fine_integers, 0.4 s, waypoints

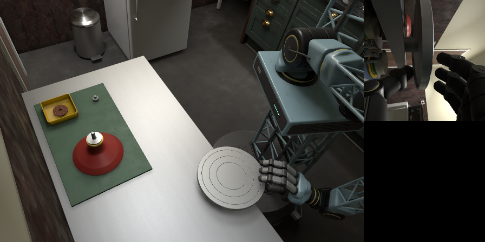R 249 327 32, 90 -38 21, -20 8 98, 39, tips 0 -32 176, 30 30 178, 0 30 178, -30 31 178. Camera 649 718 892, -15 -59 -79, -99 14 8
24901,32695,3217,11933,7819,9806,3853,0,-3171,17578,3034,3004,17808,0,3013,17801,-3034,3050,17801

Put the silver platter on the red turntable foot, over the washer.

29810,29301,3323,11848,7781,9821,3593,0,-3116,17534,3034,2804,17808,0,2813,17801,-3034,2937,17813
